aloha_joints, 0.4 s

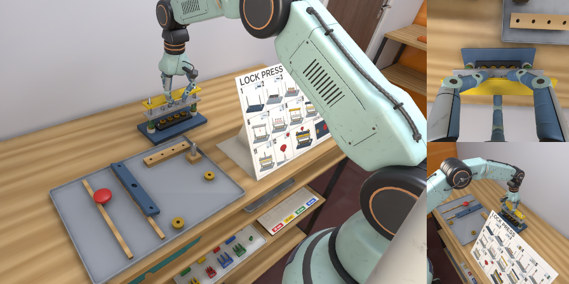R joints 0 51 58 -1 66 -63, 651 0 127, 0 -1 -100, 45 89 -1, 44, tips 0 -28 146, 24 13 145, -30 17 146. Torso joints 309. Base. Camera -29 428 612, 57 -52 -64, -61 -79 9
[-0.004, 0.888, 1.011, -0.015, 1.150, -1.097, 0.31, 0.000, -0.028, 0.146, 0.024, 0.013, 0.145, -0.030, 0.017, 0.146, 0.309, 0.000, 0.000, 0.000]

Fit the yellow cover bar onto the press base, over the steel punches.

[-0.004, 0.894, 1.019, -0.015, 1.134, -1.097, 0.20, 0.000, -0.026, 0.145, 0.022, 0.014, 0.145, -0.024, 0.013, 0.144, 0.309, 0.000, 0.000, 0.000]
